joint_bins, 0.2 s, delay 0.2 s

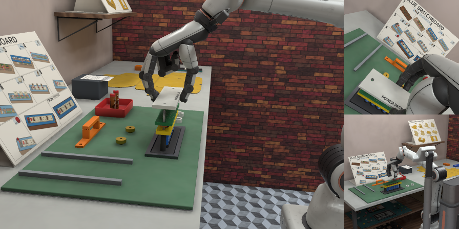R joints 0 -15 99 -19 70 -20, 542 20 143, 1 0 -100, 100 0 1, 52, tips 21 29 176, 34 102 178, 9 102 178, -15 61 79, -31 60 72. Torso joints 196. Base. Camera 439 895 368, 10 -95 -30, -99 -12 4

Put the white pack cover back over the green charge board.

128 128 131 128 126 129 69 128 128 128 128 128 128 128 127 128 128 128 128 128 128 128 128 128 128 128
